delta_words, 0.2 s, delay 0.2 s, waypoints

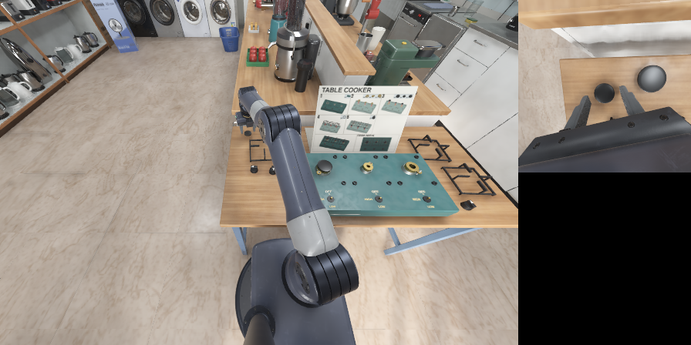R -59 621 711, -6 98 20, 97 0 26, 56. Base. Head 0 55. Camera 655, 0 82 57, 100 0 0

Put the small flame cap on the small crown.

R down 16 tipaway 0 B500500500 E502495
